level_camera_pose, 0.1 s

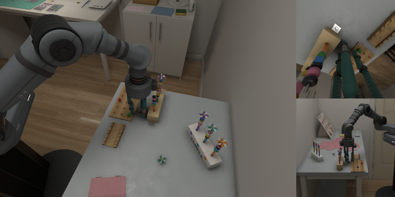R -33 624 451, -1 100 0, -41 -1 -91, 46. Base. Camera 647, 1 77 64, 100 -1 0
R492656363499600500459499409046 B500500500

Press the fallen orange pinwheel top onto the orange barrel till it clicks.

hold
